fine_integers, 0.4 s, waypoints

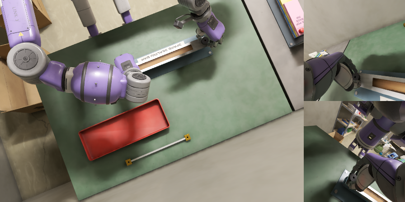R 440 -15 70, 0 0 -100, -100 -2 0, 25, tips 16 26 124, 22 65 125, 4 66 125, -12 61 122. L 445 306 71, 0 0 -100, -79 -61 0, 26, tips 17 -25 124, 21 -65 125, 4 -67 125, -12 -62 122. Base. Camera 649 -3 933, -8 4 -100, 38 92 1
44043,-1496,6983,-22455,21904,14,2483,1611,2556,12443,2203,6491,12541,409,6587,12454,-1249,6085,12192,44457,30569,7123,-28186,13817,76,2581,1726,-2536,12390,2150,-6541,12458,396,-6693,12484,-1240,-6240,12168,0,0,0

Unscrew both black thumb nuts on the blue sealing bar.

43949,-1475,7048,-11424,29271,-40,3469,1539,2096,12445,2152,7091,12542,409,7026,12464,-1250,7145,12193,44271,30447,7022,-19943,24287,72,2937,1623,-2524,12315,2146,-6791,12467,396,-6997,12489,-1241,-6652,12168,-5,0,-4
